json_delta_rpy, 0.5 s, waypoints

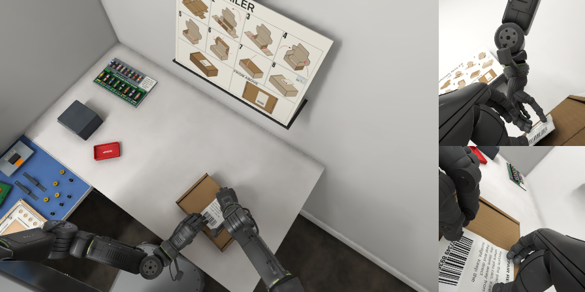R 455 -199 90, 5 -4 -100, 72 69 1, 38, tips 15 14 105, 18 64 105, 3 65 105, -10 66 103, -23 67 92. L 359 -158 123, 71 -32 -63, -58 25 -78, 28, tips 13 -17 104, 18 -58 106, 4 -57 106, -11 -57 102, -23 -59 92. Base. Camera 276 -251 1112, 34 13 -93, 36 -93 0

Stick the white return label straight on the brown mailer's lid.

{"right": {"position": {"x": -0.9, "y": -2.6, "z": -9.7}, "rotation": {"roll": -0.5, "pitch": 0.2, "yaw": 0.0}, "grip": 0.49, "thumb": {"thumb_x": -5.0, "thumb_y": 2.0, "thumb_z": -1.1}, "index": {"index_x": 0.0, "index_y": 5.9, "index_z": 0.8}, "middle": {"middle_x": 0.0, "middle_y": -0.4, "middle_z": 0.2}, "ring": {"ring_x": 0.0, "ring_y": -0.6, "ring_z": 0.0}, "little": {"little_x": 0.0, "little_y": -0.2, "little_z": 0.0}}, "left": {"position": {"x": -16.6, "y": 8.0, "z": 17.8}, "rotation": {"roll": 0.1, "pitch": 0.1, "yaw": 0.1}, "grip": 0.30, "thumb": {"thumb_x": -0.1, "thumb_y": -4.3, "thumb_z": 0.9}, "index": {"index_x": 0.0, "index_y": 0.2, "index_z": 0.0}, "middle": {"middle_x": 0.0, "middle_y": 0.2, "middle_z": -0.3}, "ring": {"ring_x": -0.1, "ring_y": -0.2, "ring_z": 0.0}, "little": {"little_x": -0.1, "little_y": -0.7, "little_z": 0.0}}, "base": {"forward": -0.1, "left": -0.1, "turn_left": 0.0}}
